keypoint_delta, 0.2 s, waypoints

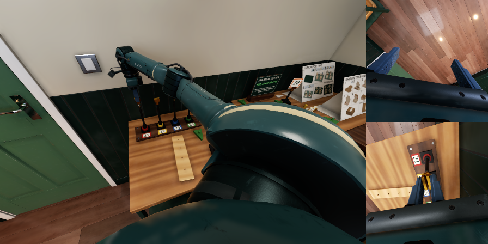R -243 328 583, -1 100 -1, -33 0 94, 15. L -473 285 -277, -1 100 0, -50 0 -86, 110. Base. Head -53 40. Camera 571, 0 64 77, 100 0 0

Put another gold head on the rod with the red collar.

R500514500495500514505500486 L500500500
